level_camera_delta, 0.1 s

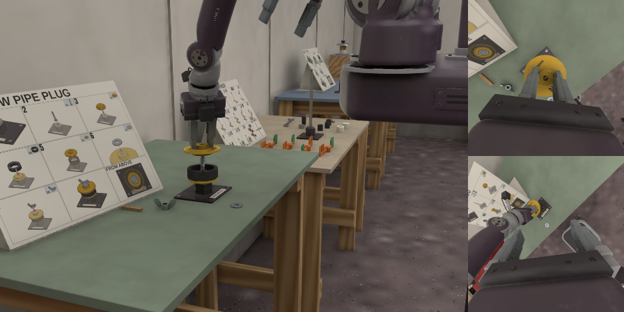R 111 -2 1188, -41 90 14, 82 30 49, 94. L -80 266 1174, -8 95 31, 96 -2 29, 31. Base. Camera 395, 0 25 97, 100 1 0

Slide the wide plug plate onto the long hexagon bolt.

R500500500500500500500 L499509500500500500471 B500500500
